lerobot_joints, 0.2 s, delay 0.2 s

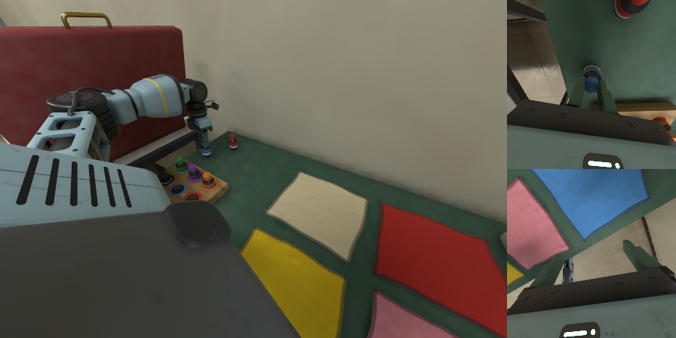R joints 125 87 -68 129 -74 109 -135, 348 -401 186, 1 0 -100, -1 -100 0, 110. L joints -9 95 36 73 95 -87 -14, 412 689 65, -1 0 -100, 0 -100 0, 24. Torso joints 338. Base. Head 52 40. Camera 189 67 448, 47 60 -64, 79 -62 0
{"right_j1.pos": 125.1, "right_j2.pos": 86.7, "right_j3.pos": -68.0, "right_j4.pos": 128.6, "right_j5.pos": -73.8, "right_j6.pos": 109.0, "right_j7.pos": -134.8, "right_grip.pos": 100, "left_j1.pos": -9.2, "left_j2.pos": 94.9, "left_j3.pos": 36.3, "left_j4.pos": 72.6, "left_j5.pos": 94.6, "left_j6.pos": -87.2, "left_j7.pos": -14.2, "left_grip.pos": 22, "t1.pos": 337.9, "forward.pos": 0.0, "left.pos": 0.0, "turn_left.pos": 0.0, "pan.pos": 51.9, "tilt.pos": 40.1}

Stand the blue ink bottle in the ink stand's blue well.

{"right_j1.pos": 125.1, "right_j2.pos": 86.7, "right_j3.pos": -68.0, "right_j4.pos": 128.6, "right_j5.pos": -73.8, "right_j6.pos": 108.9, "right_j7.pos": -134.8, "right_grip.pos": 100, "left_j1.pos": -6.9, "left_j2.pos": 95.0, "left_j3.pos": 37.3, "left_j4.pos": 72.4, "left_j5.pos": 93.8, "left_j6.pos": -90.3, "left_j7.pos": -14.2, "left_grip.pos": 19, "t1.pos": 337.9, "forward.pos": 0.0, "left.pos": 0.0, "turn_left.pos": 0.0, "pan.pos": 51.8, "tilt.pos": 40.1}
